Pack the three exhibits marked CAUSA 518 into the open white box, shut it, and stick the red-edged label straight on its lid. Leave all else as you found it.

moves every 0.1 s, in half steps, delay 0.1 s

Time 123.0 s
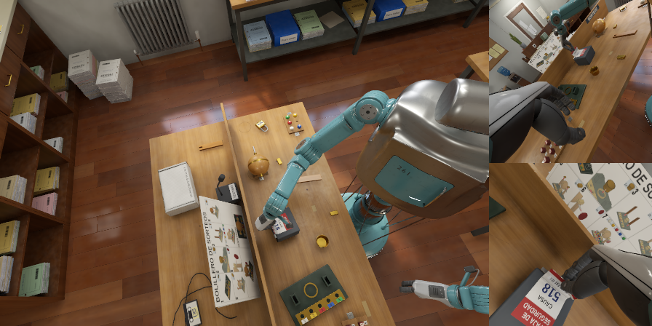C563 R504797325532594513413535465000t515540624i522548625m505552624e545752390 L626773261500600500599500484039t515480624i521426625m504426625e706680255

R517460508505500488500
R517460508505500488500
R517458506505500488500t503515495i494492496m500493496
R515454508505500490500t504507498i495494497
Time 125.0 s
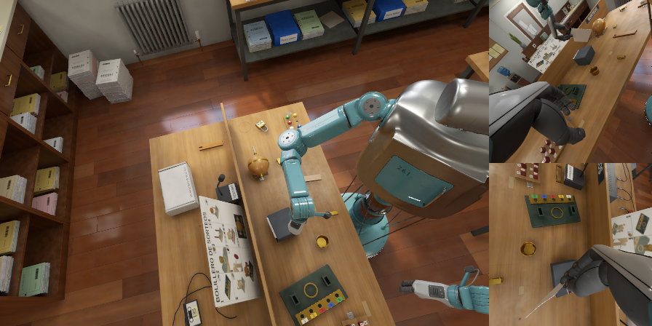C563 R534769324522581555460559430000t513544623i522545624m504550624e527728386 L626773261500600500599500484039t515480624i521426625m504426625e706680255

R539498490504462498500e501488474
R539500490504464498500e505494472
R539500490506464499500e501484474
R539500490506464499500e503484470
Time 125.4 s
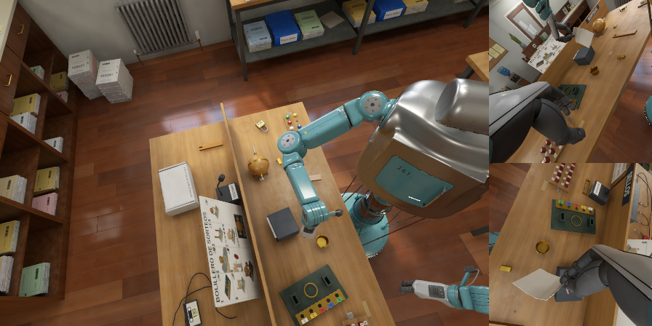C563 R542769322507579561481561423000t514544623i523545624m504550623e526725380 L626773261500600500599500484039t515480624i521426625m504426625e706680255

R541500490504462498500t511513495i496489495e507492471
R541498490504462498500e505486470
R541498492504464498500e505484470
R539500492504464498500
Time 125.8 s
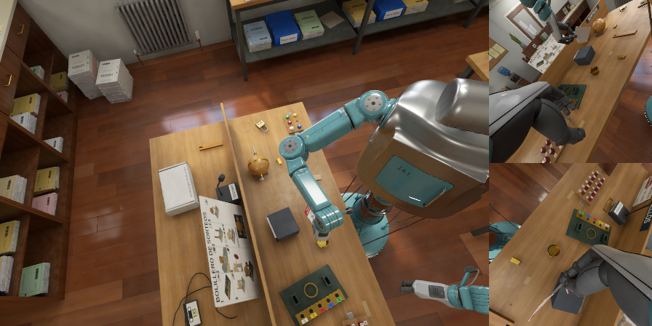C563 R550768320489576564503565424000t514544623i523545624m504549623e527722374 L626773261500600500599500484039t515480624i521426625m504426625e706680255

R541500492504464498500
R541498492504464500500e513494467
R539498492504462500500t510514494i496488494m501491494e509480467
R539500492506462499500e511482467
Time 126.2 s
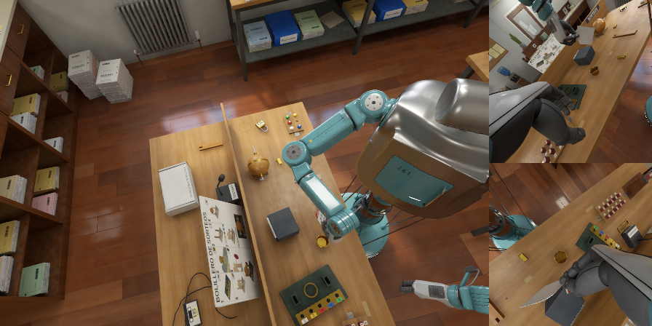C563 R558768318472574561524567430000t514544623i524545624m504549623e530720367 L626773261500600500599500484039t515480624i521426625m504426625e706680255

R539500494506464499500
R539500494504464498500t502516493i498491495m498497499
R539498492504464498500
R537498494504464498500
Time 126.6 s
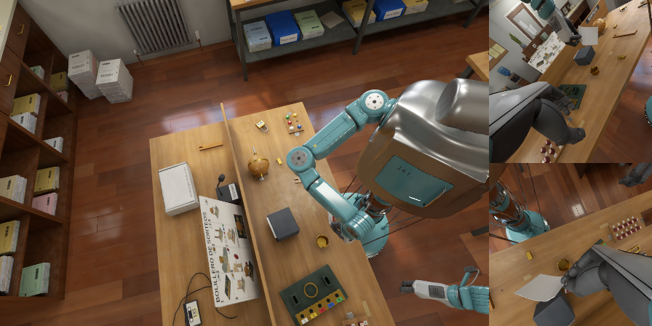C563 R566768316456572554542569441000t514543623i521547625m506550623e533718360 L626773261500600500599500484039t515480624i521426625m504426625e706680255

R535500496504468498500t505515494i499487494e515488473
R526500497504476500500e511480475
R518500498502484500500t506514494i499488495m500494497e508482483
Re503490492
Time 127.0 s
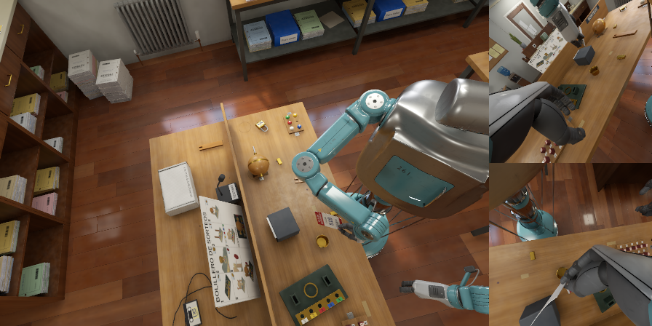C563 R572768315445571544555571455000t513545622i523545624m504552625e536716354 L626773261500600500599500484039t515480624i521426625m504426625e706680255

R502500500500498498500i496491496m500493496
R500500500
R500498498500500500500
hold
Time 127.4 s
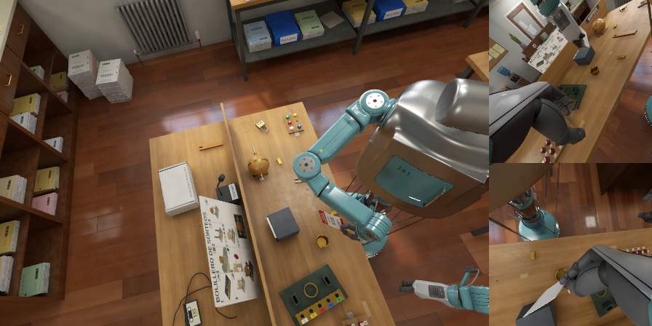C563 R574768315444571543557570457000t513545622i524543623m504551624e537715354 L626773261500600500599500484039t515480624i521426625m504426625e706680255

R500500500
B497499501
B492496504
Rt506514494i496492496m501492496 B487493507
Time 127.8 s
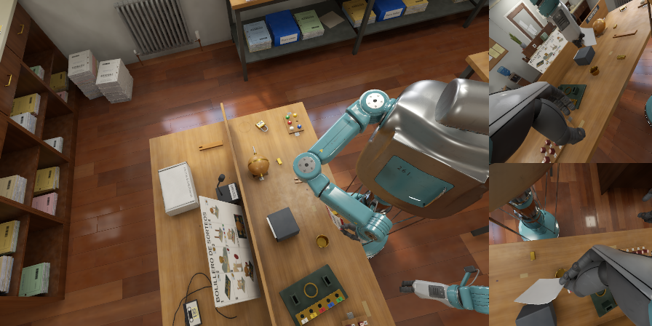C563 R574768315444571543557571458000t513545622i524542623m504552624e537714354 L626773261500600500599500485039t515480624i521426625m504426625e706680256

B482490510
B477487512
Ri499493497 B472484515
R500500502 B467481517
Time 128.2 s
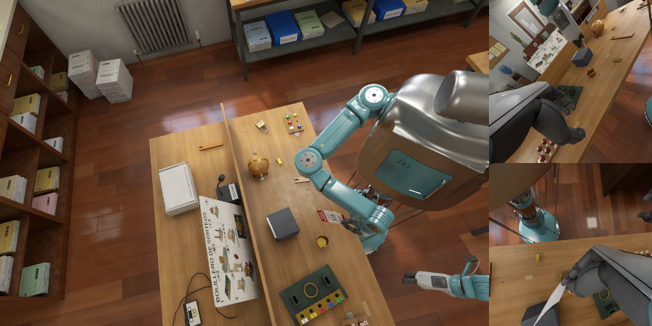C563 R577768321442571541558571459000t510545622i519543623m504552624e538714359 L630773270500600500599500487039t515480624i521426625m504426625e710680266

B463479519
B459477521
B455475524
Rt510515494i501494497 B452473526
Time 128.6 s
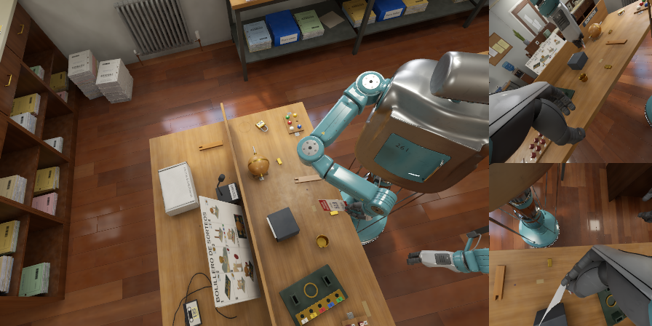C563 R582768336440571538560571463000t510545622i519543623m503552624e541715371 L639773288500600500600500493039t515480624i521426625m504426625e719680289

B449471527
B446469529
Ri499494497m501491495 B443467530
B442466531
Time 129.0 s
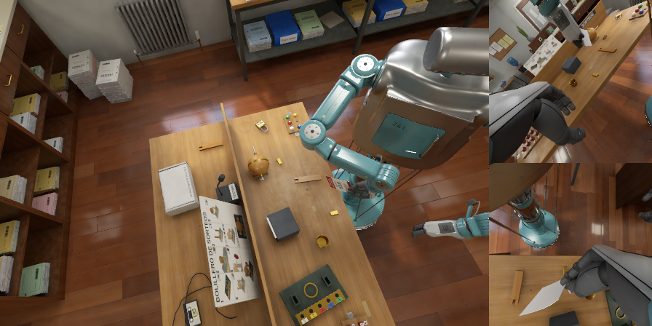C563 R588768357437571532563571468000t511545622i521543623m504552625e545715389 L649773313500600500600500502039t515480624i521426625m504426625e728680321

B440465532
B439465532
B438465532
B438464533
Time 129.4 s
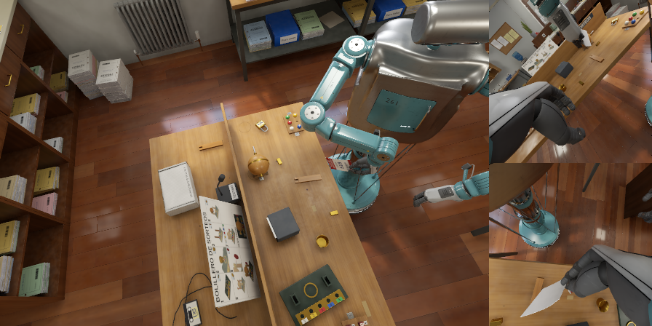C563 R592768382434571526566571474000t511545622i520544623m503552624e546715409 L657773345500600500599500512039t515480624i521426625m504426625e736680360

Rt510514495m502490494 B438464533
B439464533
B440465532
Rt510514494m499491495 B442466531
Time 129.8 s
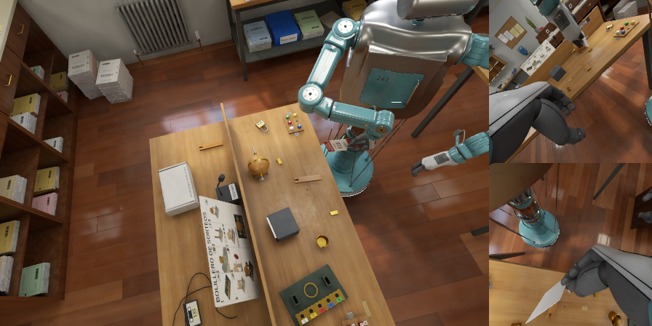C563 R594768408432571519568571481000t511545622i520544623m505552625e546715431 L663772378500600500598500522039t515480624i521426625m504426625e739680401

B444468530
B446469529
Rt511514494m501489493 B448471527
B451472526
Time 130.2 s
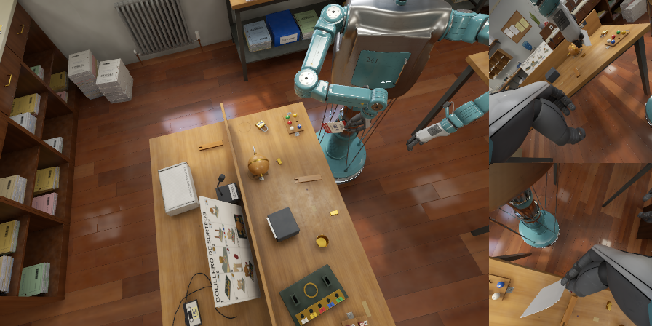C563 R594768432430571513570571488000t511545622i520544623m503552625e543715450 L665772409500600500595500531039t515480624i521426625m504426625e739680439

B455474524
B459477522
B463479519
B467482517
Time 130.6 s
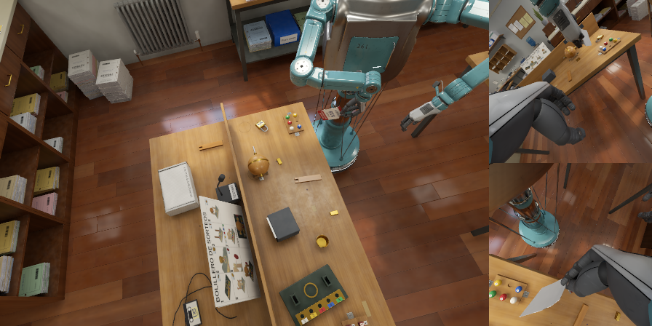C563 R592768452430571507570571493000t511545622i520544623m504552624e540715466 L664772434500600500592500538039t515480624i521426625m504426625e736680470

B471484515
B476487513
B482490510
B487493507
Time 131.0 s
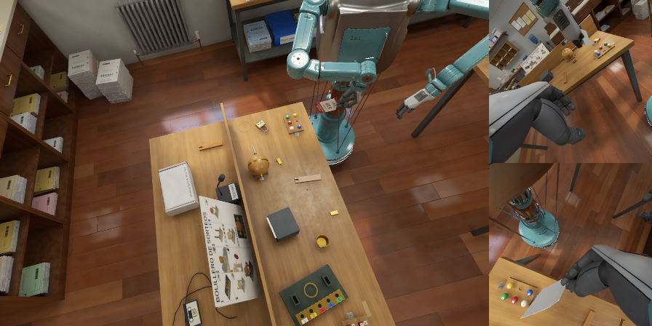C563 R590768464429571504571571496000t511545622i520544623m504552624e537715476 L663772449500600500591500542039t515480624i521426625m504426625e733680489

B492495504
B496498502
B496496503
Rt512514494i500494497m501488493 B492490508
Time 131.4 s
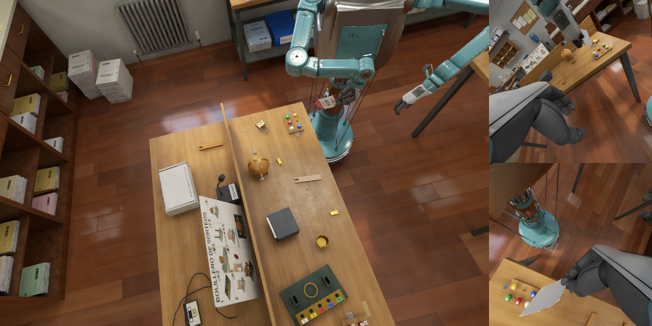C563 R589768468429571503571571497000t511545622i520544623m504552624e537715479 L662772454500600500590500544039t515480624i521426625m504426625e731680495

B487481515
B481474521
Ri499492496 B475467527
B471461531
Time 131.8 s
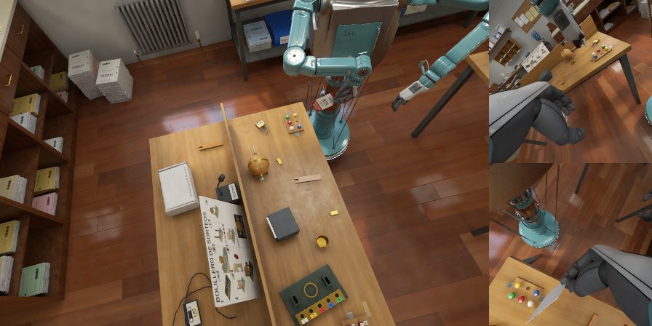C563 R586768472429571500571571500000t512546622i521544623m502550623e533715481 L660773461500600500588500547039t515480624i521426625m504426625e727680505

Ri497490496m503490494 B468456535
Rt508513494i495489494 B465452539
B463449541
B462447542
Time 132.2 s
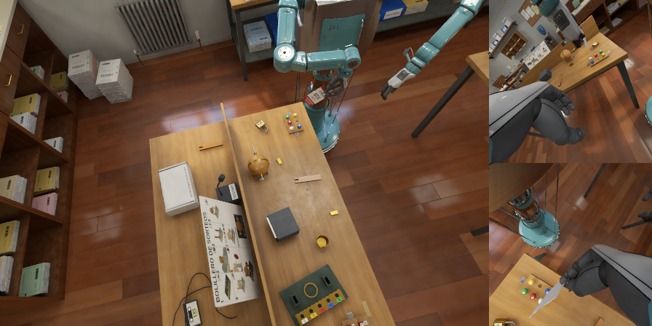C563 R576768484430571492570571508000t513546622i522545624m502549623e522715486 L650773481500600500582500557039t515480624i521426625m504426625e712680532

Ri498490495 B461445543
B461445544
B462447543
Ri497489495 B464450541
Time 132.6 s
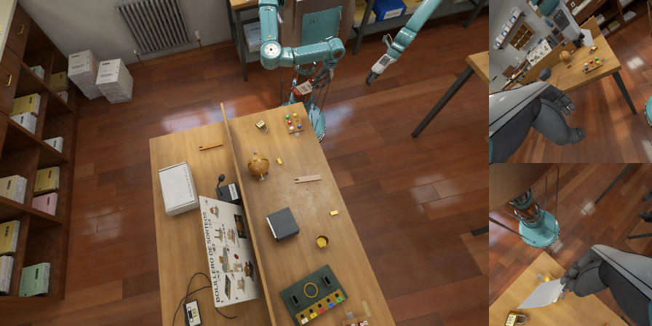C563 R561768496431571483568571517000t513546622i522544623m502549623e508715492 L635773504500600500574500567039t515480624i521426625m504426625e690680562

B466453538
B469457534
B473463530
B478469525
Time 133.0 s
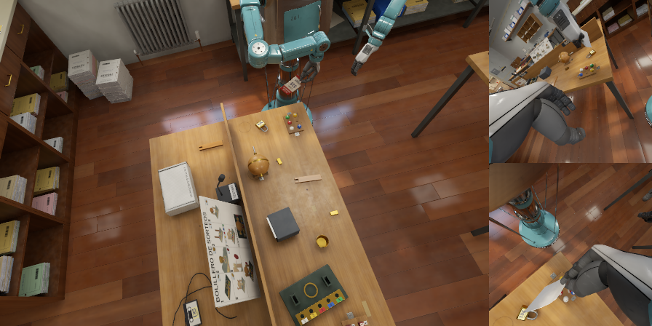C563 R547768506434571475566571525000t512546622i521545624m502549623e495715495 L620772522500600500565500576039t515480624i521426625m504426625e668680587

B482476520
B487483514
Ri498489495m503492496 B493491508
B497496503
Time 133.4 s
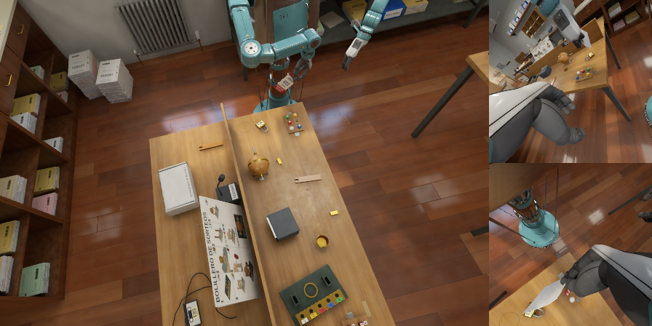C563 R539768510436571471564571530000t512546622i521545624m502549623e488715496 L611772531500600500560500580039t515480624i521426625m504426625e654680598

B497496502
Ri497488494m500493496 B494491504
B489484508
B485477511
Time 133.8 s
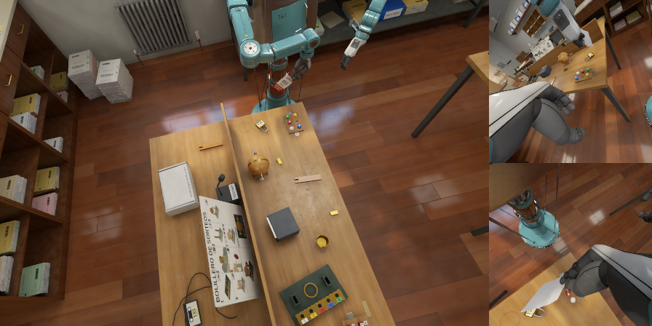C563 R538768510436571470564571530000t514545622i522544624m505550624e486715496 L609773532500600500560500580039t515480624i521426625m504426625e651680600

Ri498489495m501492496 B481471513
B478466516
B475461518
B473457520
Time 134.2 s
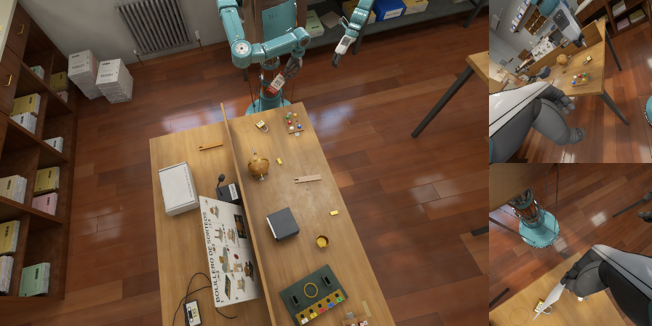C563 R527768513437571467562571533000t512545622i521545624m503550624e475715496 L597773538500600500556500583039t515480624i521426625m504426625e637680607

B470453522
B468450524
B466447525
B465444526
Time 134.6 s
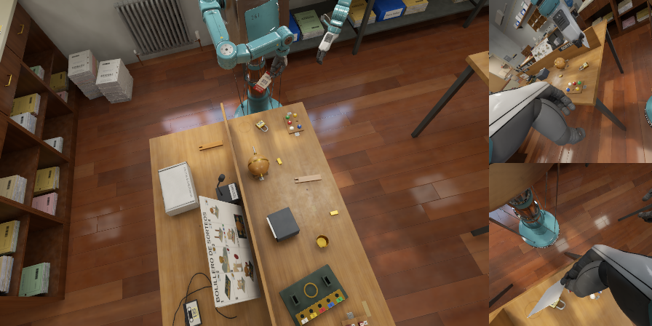C563 R508768516440571463560571537000t512545622i521544624m503550624e458715496 L577773546500600500551500586039t515480624i521426625m504426625e611680618

B464442527
B463441528
B463441528
B463441528
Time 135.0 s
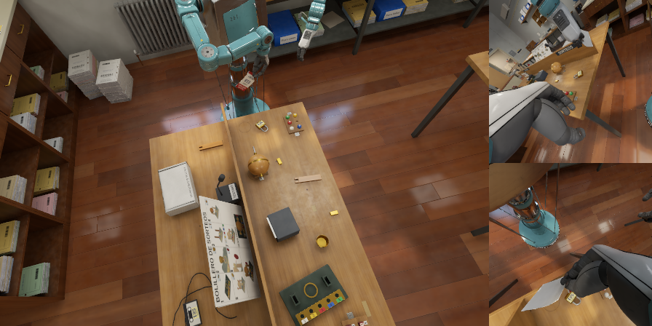C563 R485768518443571458557571542000t512545622i521544624m503550624e437715494 L551773553500600500543500590039t515480624i521426625m504426625e579680628

B464442527
B465443526
B466445526
B467448525
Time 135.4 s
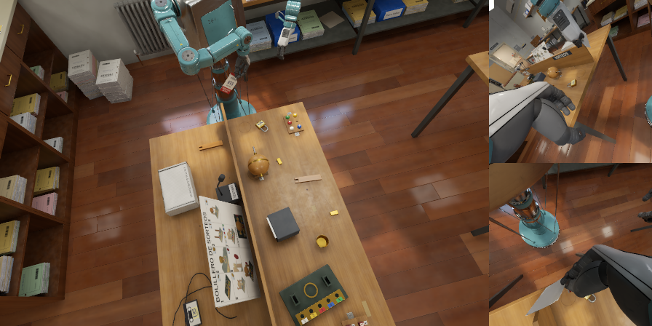C563 R461768518447571453553571547000t512545622i521544624m503550624e416715490 L524772559500600500535500594039t515480624i521426625m504426625e546680636

B469452523
B471456521
B474460519
B477464517
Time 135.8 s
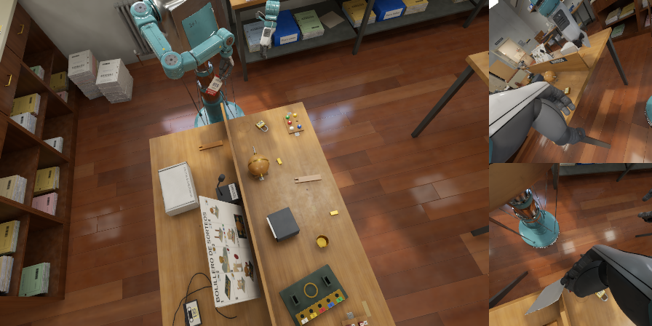C563 R441768517450571450550571550000t512545622i521544624m503550624e398715486 L501772562500600500528500596039t515480624i521426625m504426625e518680640

B480469515
B484475512
B488481509
B491486506
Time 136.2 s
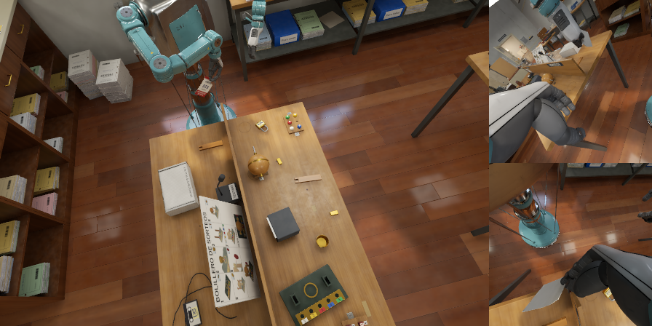C563 R428768515453571447547571553000t512545622i521544624m503550624e387715482 L486772563500600500524500597039t515480624i521426625m504426625e499680642

B495492504
B498497502
B498496502
B495489505
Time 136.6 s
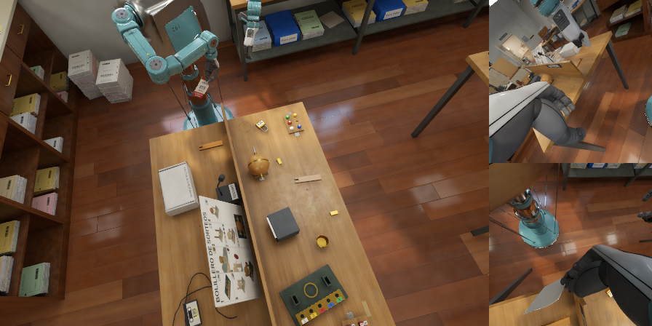C563 R425768515454571447547571553000t512545622i521544624m503550624e384715481 L482772563500600500522500597039t515480624i521426625m504426625e494680642

B492482510
B489475513
B486469516
B483464519
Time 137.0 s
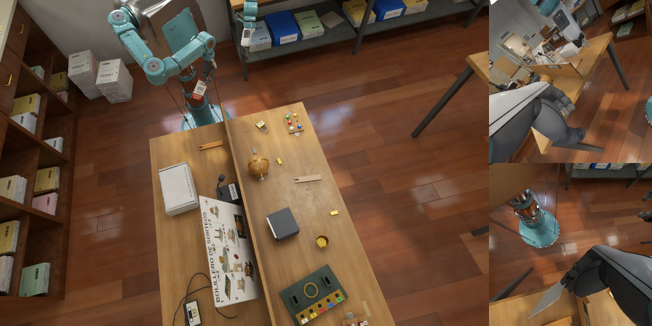C563 R420768513455571446545571555000t512545622i521544624m503550624e380715477 L475773563500600500520500598039t515480624i521426625m504426625e485680642

B481459522
B480454524
B478450527
B476446529
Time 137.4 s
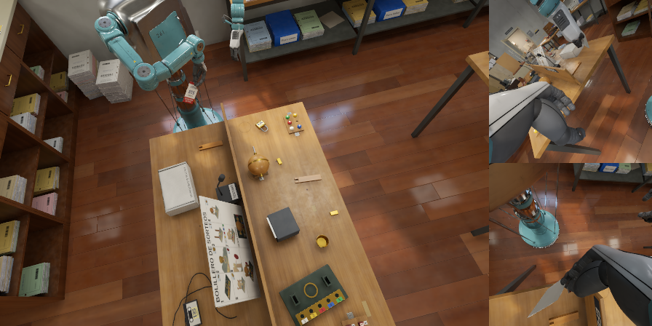C563 R409768508458571443542571557000t512545622i521544624m503550624e369715469 L462773562500600500514500599039t515480624i521426625m504426625e464680641

B475442530
B474440531
B473438533
B473436534
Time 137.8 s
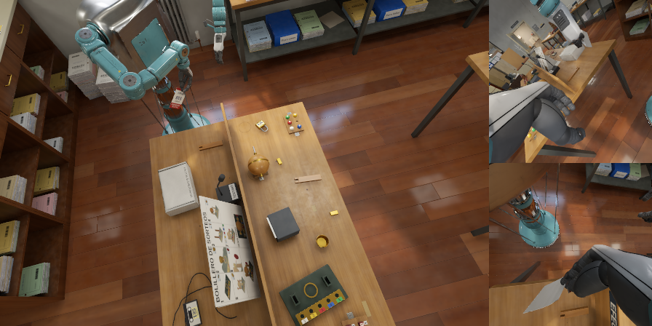C563 R390768498464571439536571561000t512545622i521544624m503550624e356715457 L437773557500600500504500600039t515480624i521426625m504426625e434680636

B473436534
B472436534
B472437533
B473438533
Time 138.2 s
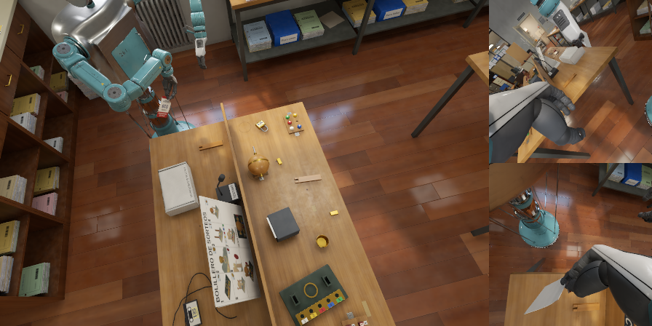C563 R372768486471571436529571564000t512545622i521544624m503550624e342715441 L412773549500600500493500600039t515480624i521426625m504426625e401680628

B474440532
B475442530
B477446528
B479450527
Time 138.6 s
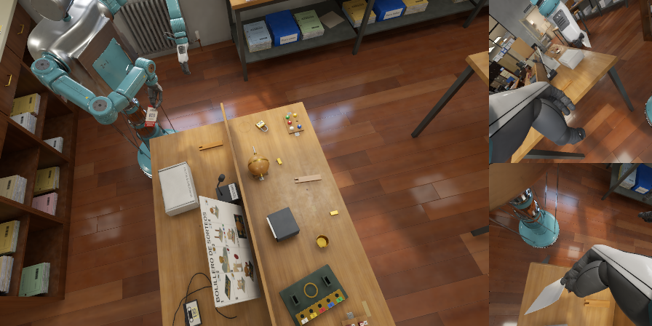C563 R356768473477571433522571567000t512545622i521544624m503550624e331715426 L390772539500600500483500599039t515480624i521426625m504426625e370680617

B480454525
B481459522
B484464519
B487470516
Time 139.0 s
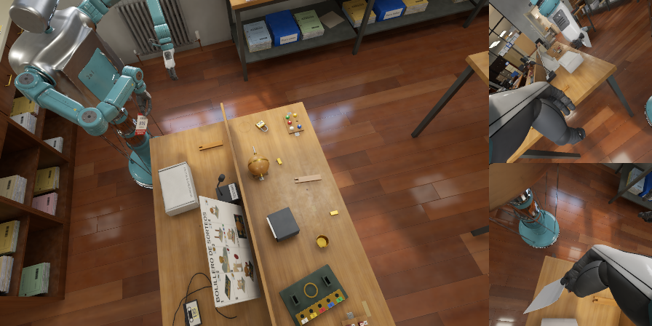C563 R345768461483571432517571569000t512545622i521544624m503550624e323715413 L373772531500600500476500597039t515480624i521426625m504426625e348680607

B489476512
B492482509
B495489506
B497495503
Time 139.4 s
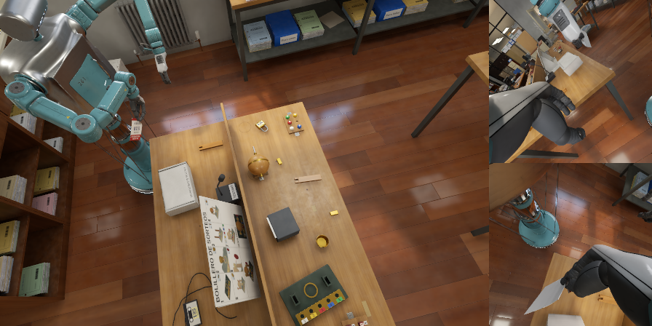C563 R339768455485571431515571569000t512545622i521544624m503550624e320715405 L365772525500600500472500596039t515480624i521426625m504426625e336680600

B499496502
B501492504
B501484508
B501475512
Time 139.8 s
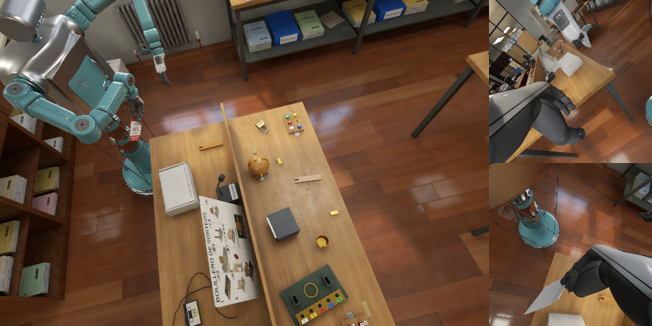C563 R338768454486571431514571569000t512545622i521544624m503550624e319715403 L363773524500600500471500596039t515480624i521426625m504426625e334680598

B502468515
B503462518
B503456521
B503450523
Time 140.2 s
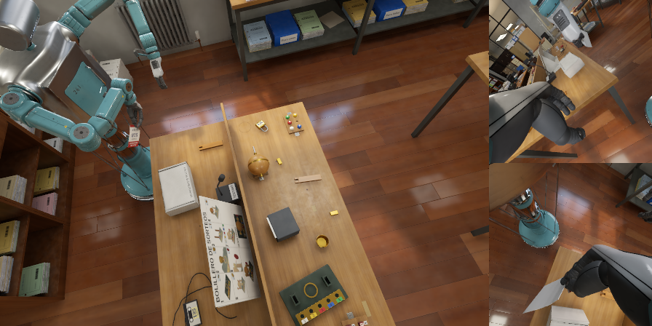C563 R338768444489571430511571570000t512545622i521544624m503550624e322714393 L360772515500600500467500594039t515480624i521426625m504426625e328680588

B504445526
B504441528
B505438530
B505435531
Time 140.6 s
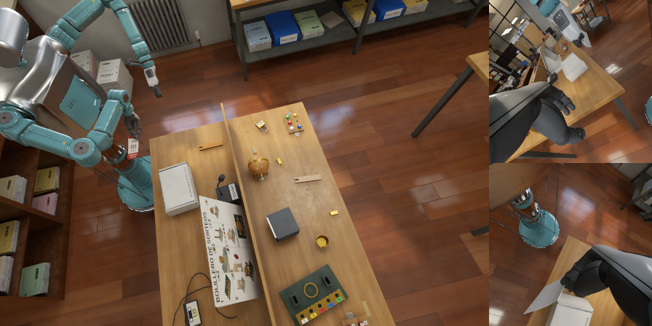C563 R340768426495571429505571571000t512545622i521544624m503550624e327714374 L356772499500600500459500591039t515480624i521426625m504426625e317680570

B505433532
Rt510513495m501492495 B505431533
B506430534
B506431533
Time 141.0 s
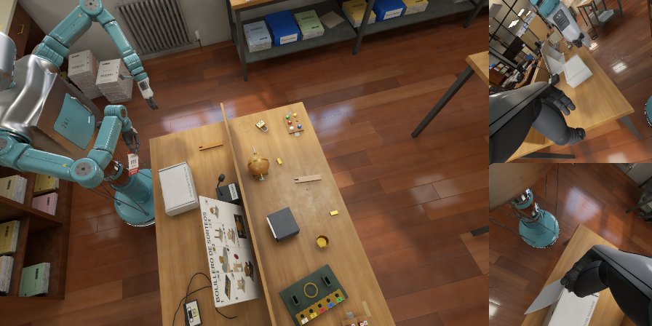C563 R343768405502571429498571571000t512545622i521544624m503550624e336715352 L352772479500600500450500587039t515480624i521426625m504426625e307680545

B505432532
B505434531
B505437531
B505441529
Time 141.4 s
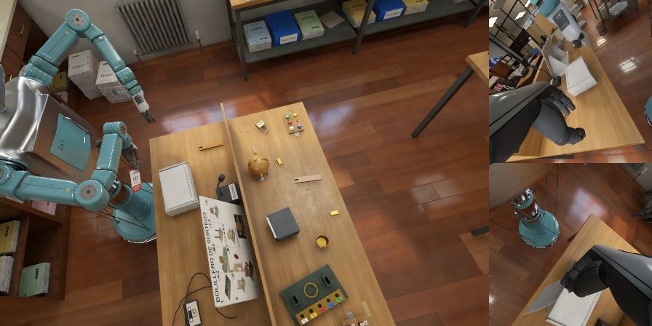C563 R349768383509571430491571570000t512545622i521544624m503549623e347715330 L350772458500600500442500581039t515480624i521426625m504426625e299680519

B504444527
B503449524
B503455522
B503461519
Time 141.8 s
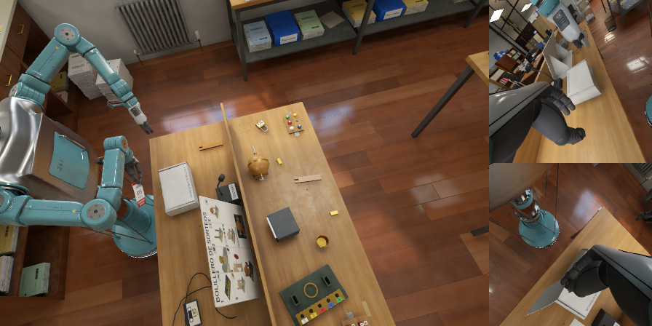C563 R356768366515571431485571569000t512545622i521544624m503549623e358715313 L350773441500600500435500576039t515480624i521426625m504426625e294680498

B502467516
B502473512
B501481509
B500488506
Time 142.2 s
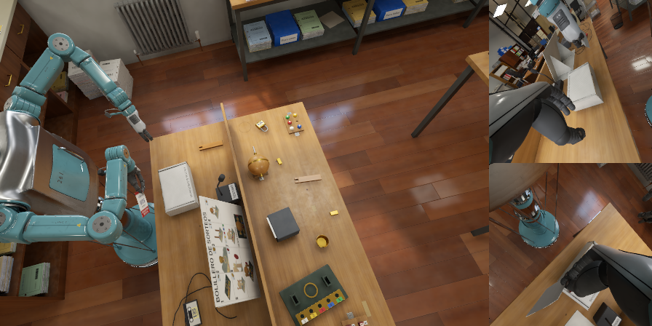C563 R360768356518571432481571568000t512545622i521544624m503549623e366715303 L351772431500600500431500573039t515480624i521426625m504426625e292680484

hold
hold
hold
hold
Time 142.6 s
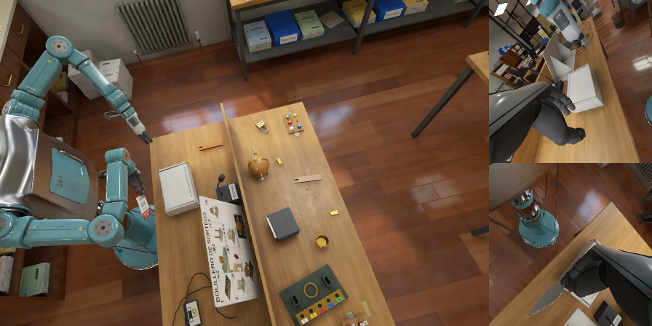C563 R361768354519571432481571568000t512545622i521544624m503549623e367715301 L351772429500600500431500572039t515480624i521426625m504426625e291680482

hold
R504500502506498499500 L504502496
R507500509512494497500 L508506497e504508500
R513500513519490494500 L513508495500498500500e515502493
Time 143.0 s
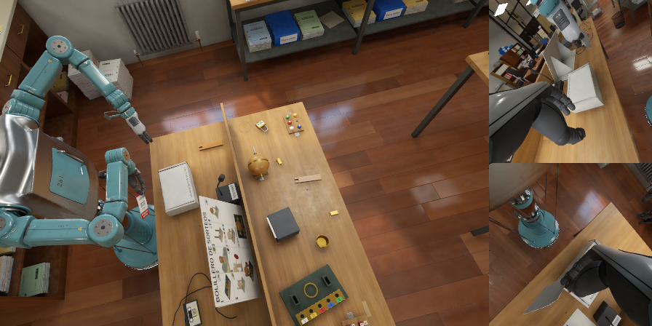C563 R361768355520572433481570569000t512545622i521544624m503549623e367715301 L352773428500600500431500572039t515480624i521426625m504426625e292680482

R518500516525488491500 L515510493e528490485
R520500518529486491500 L521512490e538490478
R522502518531486491500 L525516489498498500500e538498478
R522502520531486491500 L529518487
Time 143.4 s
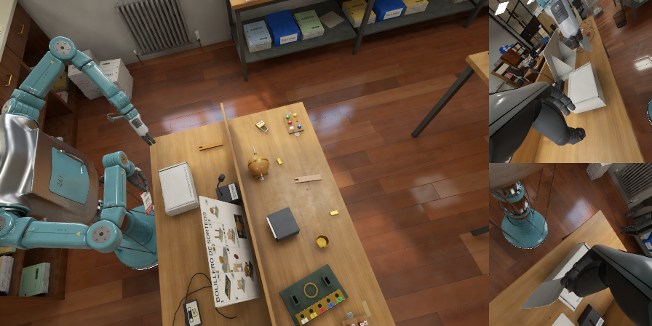C563 R365768359529581449478558578000t512545622i521544624m503549623e367715295 L355775427500600500430500571039t515480624i521426625m504426625e297680479

R522502520533484489500 L533520487500496498500
R522502520533484489500 L536522486500496498500
R522502518531486491500 L536520484500496498500
R522502518531486491500 L536522484498496498500
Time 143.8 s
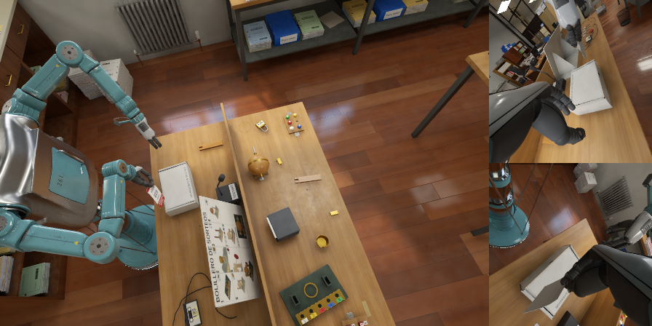C563 R370769364540587473472540587000t512545622i521544624m503549623e365717286 L362779424500600499428501570039t515480624i521426625m504426625e306680473

R524502521531484489500 L536522486
R522504520533484489500 L536522484500496498500
R522504518533484491500 L536522484500496498500
R524504517531486491500 L538520484500496498500
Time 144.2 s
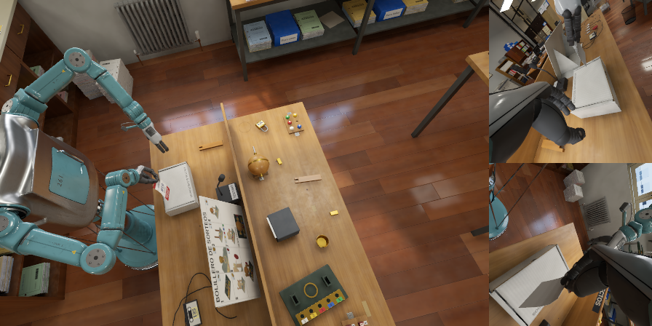C563 R375769370548588498464521591000t512545622i521544624m503549623e362721278 L369784420501600499426502568039t515480624i521426625m504426625e313684467

R524506519531486489500 L536522486
R518506518531486489500 L535522488498496498500e522526478
R515506514529486491500 L531522487e523524476
R515508510521490494500 L529518487500496498500e518522480
